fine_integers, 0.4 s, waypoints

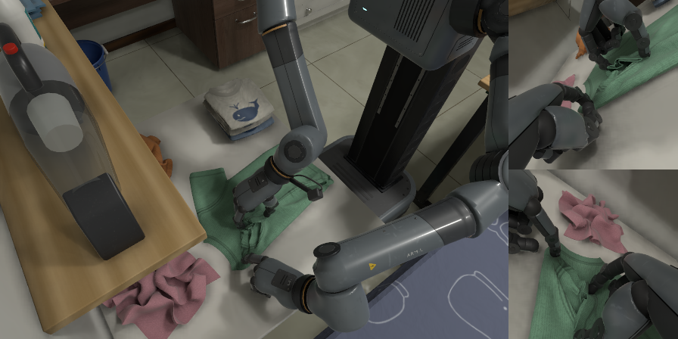R 595 116 763, 0 1 -100, 96 -28 -1, 30, tips 17 15 123, 26 79 125, 6 44 75, -13 40 67. L 655 248 740, 8 -20 -98, -41 89 -21, 0, tips 36 -77 95, 30 -110 120, 6 -40 65, -13 -37 59. Base. Camera 816 426 1496, -33 -47 -82, -82 58 0
59543,11633,76327,-25040,-18830,-12,3015,1679,1486,12335,2649,7925,12496,560,4378,7532,-1309,4021,6713,65461,24797,73964,-6682,30109,-3256,0,3556,-7697,9473,2957,-11037,12013,560,-4040,6451,-1298,-3713,5932,0,0,0

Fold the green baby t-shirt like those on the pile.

59254,9402,76037,-25696,-17967,51,3374,1678,1104,12337,2656,8140,12463,560,4380,7544,-1310,4019,6648,65471,24833,73877,-6653,30138,-3171,0,3550,-7689,9471,2955,-10718,12217,560,-4050,6504,-1277,-3670,5985,-1,0,1
